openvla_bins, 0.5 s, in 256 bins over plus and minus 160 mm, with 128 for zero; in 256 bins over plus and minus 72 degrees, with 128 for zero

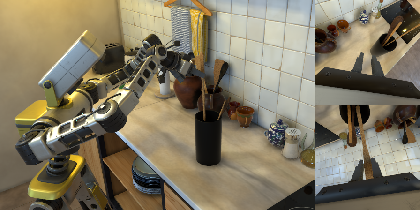R 165 -123 1246, 81 29 52, -40 -38 83, 23. L 108 -119 1427, 65 75 11, -31 40 -86, 24. Camera 863, -7 -89 -44

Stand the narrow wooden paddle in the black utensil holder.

151 202 171 125 124 141 2 128 128 128 128 128 128 55
